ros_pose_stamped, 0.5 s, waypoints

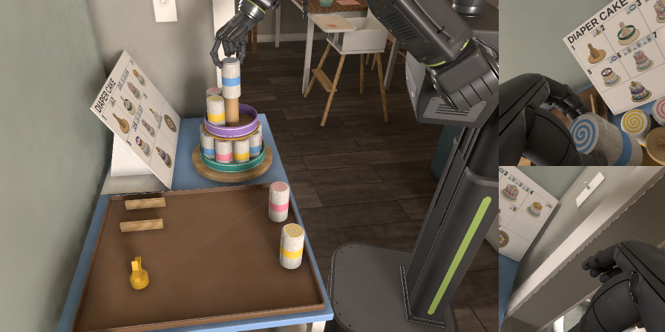R 476 -251 1174, 26 0 -97, 97 0 26, 81, tips 13 -10 103, 18 89 104, 3 89 105, -11 90 102, -24 88 86. L 580 87 1129, 0 0 -100, -79 -61 0, 42, tips 13 -12 104, 20 -66 105, 6 -67 105, -8 -35 48, -18 -34 43. Base. Camera 331 942 1447, 19 -79 -59, -97 -23 0
right_pose: {position: {x: 0.4764, y: -0.2512, z: 1.1743}, orientation: {x: 0.702, y: 0.701, z: 0.092, w: 0.090}}
right_gripper: {position: 0.0806}
right_thumb: {thumb_x: 0.0126, thumb_y: -0.0103, thumb_z: 0.1033}
right_index: {index_x: 0.0177, index_y: 0.0890, index_z: 0.1043}
right_middle: {middle_x: 0.0033, middle_y: 0.0895, middle_z: 0.1053}
right_ring: {ring_x: -0.0105, ring_y: 0.0899, ring_z: 0.1022}
right_little: {little_x: -0.0237, little_y: 0.0878, little_z: 0.0858}
left_pose: {position: {x: 0.5795, y: 0.0870, z: 1.1286}, orientation: {x: 0.897, y: -0.442, z: 0.002, w: 0.000}}
left_gripper: {position: 0.0416}
left_thumb: {thumb_x: 0.0129, thumb_y: -0.0125, thumb_z: 0.1043}
left_index: {index_x: 0.0195, index_y: -0.0660, index_z: 0.1050}
left_middle: {middle_x: 0.0057, middle_y: -0.0674, middle_z: 0.1051}
left_ring: {ring_x: -0.0083, ring_y: -0.0345, ring_z: 0.0477}
left_little: {little_x: -0.0182, little_y: -0.0343, little_z: 0.0434}
base: {forward: 0.0000, left: 0.0000, turn_left: 0.000}

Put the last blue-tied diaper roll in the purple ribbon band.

right_pose: {position: {x: 0.4764, y: -0.2514, z: 1.1743}, orientation: {x: 0.702, y: 0.701, z: 0.092, w: 0.091}}
left_pose: {position: {x: 0.5770, y: 0.0874, z: 1.0695}, orientation: {x: 0.899, y: -0.438, z: -0.001, w: -0.009}}
left_gripper: {position: 0.0270}
left_thumb: {thumb_x: 0.0138, thumb_y: -0.0252, thumb_z: 0.1024}
left_index: {index_x: 0.0188, index_y: -0.0598, index_z: 0.1042}
left_middle: {middle_x: 0.0056, middle_y: -0.0615, middle_z: 0.1040}
left_ring: {ring_x: -0.0083, ring_y: -0.0346, ring_z: 0.0475}
left_little: {little_x: -0.0176, little_y: -0.0336, little_z: 0.0440}
base: {forward: -0.0001, left: 0.0001, turn_left: 0.000}
